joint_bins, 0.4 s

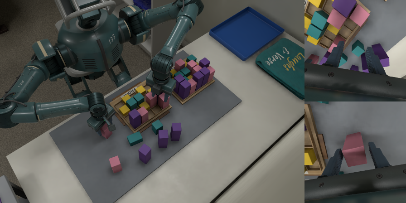R joints 111 41 -106 119 -77 82 -126, 380 -138 77, 0 -1 -100, 35 -94 1, 57. L joints 134 29 -119 100 -53 80 -1, 427 116 185, 0 -1 -100, 86 51 -1, 48. Torso joints 247. Base. Camera 900 -227 1075, -45 29 -85, 53 85 1

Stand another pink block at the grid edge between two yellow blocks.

128 128 128 128 128 128 128 39 128 128 128 128 128 128 128 110 128 128 128 128
